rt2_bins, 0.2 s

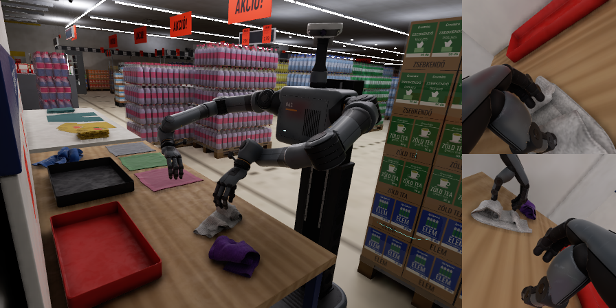R 515 -327 101, 9 33 -94, 26 90 34, 50, tips 17 13 123, 27 80 125, 6 80 125, -16 80 121. L 450 -67 69, 9 2 -100, -97 -22 -9, 51, tips 17 -13 123, 27 -80 125, 6 -80 125, -16 -80 121. Base. Camera 1026 654 537, -61 -74 -29, -78 63 4

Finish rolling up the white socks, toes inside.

0 128 128 128 128 128 128 121 128 128 128 128 128 128 128 128 128 128 128 128 114 126 127 131 110 119 121 128 128 128 128 128 128 128 128 128 128 128 128 128 128 128
